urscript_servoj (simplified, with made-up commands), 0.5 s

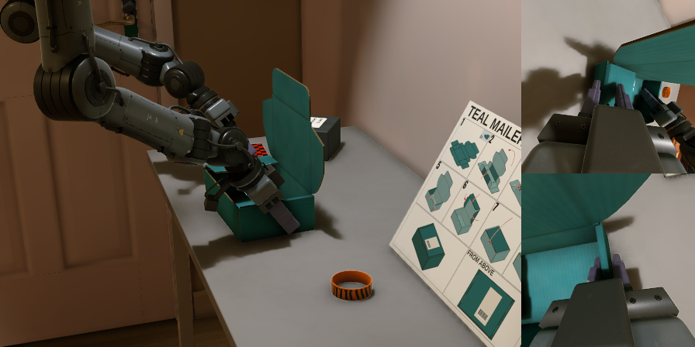R joints -5 13 -39 76 18 -35 26, 418 -135 25, 57 2 -82, 4 -100 0, 20. L joints -12 15 -17 87 -26 -26 56, 409 107 84, 50 -46 -73, 3 -84 55, 30. Torso joints 729. Base. Camera -63 -1580 706, 27 90 -36, 95 -30 -4
right: servoj([-0.0882, 0.2311, -0.6857, 1.3305, 0.3123, -0.6074, 0.4583])
right: rq_move(200)
left: servoj([-0.2056, 0.2549, -0.2970, 1.5244, -0.4513, -0.4609, 0.9753])
left: rq_move(175)
set_torso([0.729])
set_base([0.000, 0.000, 0.0000])

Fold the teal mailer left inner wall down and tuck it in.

right: servoj([-0.0887, 0.2258, -0.6975, 1.3014, 0.3356, -0.5657, 0.4582])
left: servoj([-0.1698, 0.2012, -0.6350, 1.5291, 0.2707, -0.6670, 0.5410])
set_torso([0.728])
set_base([0.000, 0.000, -0.0002])
